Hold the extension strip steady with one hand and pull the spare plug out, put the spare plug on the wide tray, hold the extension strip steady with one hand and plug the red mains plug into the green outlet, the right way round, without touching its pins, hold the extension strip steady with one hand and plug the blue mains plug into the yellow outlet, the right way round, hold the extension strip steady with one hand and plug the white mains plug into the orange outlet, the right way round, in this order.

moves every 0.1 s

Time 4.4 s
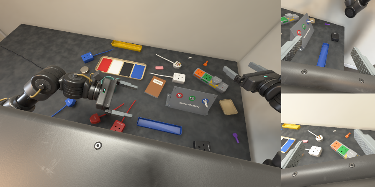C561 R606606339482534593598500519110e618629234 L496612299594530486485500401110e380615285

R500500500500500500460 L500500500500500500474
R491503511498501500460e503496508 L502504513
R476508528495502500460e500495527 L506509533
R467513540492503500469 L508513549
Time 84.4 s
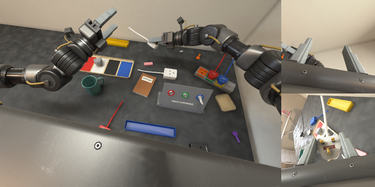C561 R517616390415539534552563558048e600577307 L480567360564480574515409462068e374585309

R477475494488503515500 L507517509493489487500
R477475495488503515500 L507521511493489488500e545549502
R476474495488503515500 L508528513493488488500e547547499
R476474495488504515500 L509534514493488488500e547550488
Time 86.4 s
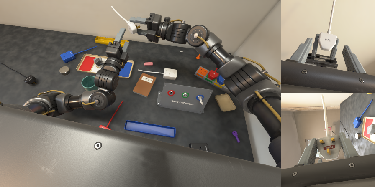C561 R492590385407505535511598516048e590589306 L486593370530481594488402484068e407623300

L506496517499501500500
L507495520
L506496519
L505496516
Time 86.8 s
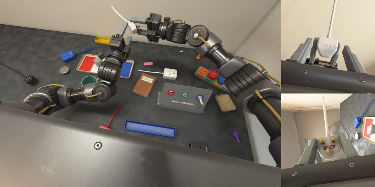C562 R492590385407505535511598516048e590589305 L488591378530482593488402484068e408620305

L505497514
L503498508
L501499503
L500500500
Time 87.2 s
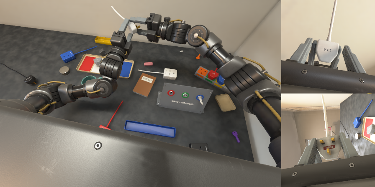C562 R492590385407505535511598516048e590589305 L489591382530482593488402485068e409618308

L500500499500500500467
hold
hold
hold
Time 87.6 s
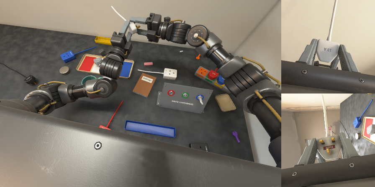C561 R492590385407505535511598516048e590589306 L490591381530482593488402485048e409618308

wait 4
R500500500500500500519 L500500500
R501499499 L499500501
R507499497
R514499495 L499499499
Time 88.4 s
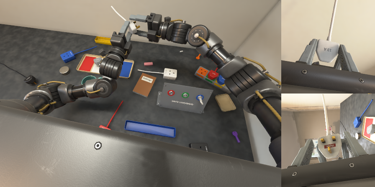C562 R492589384407505535511598516067e591589305 L489591382530482593488402485048e409618308

R520499493 L498500493
R525499490 L497502486500501501500
R531501488501499498500 L498502482500502504500
R535503488502497495500 L500502482500503508500
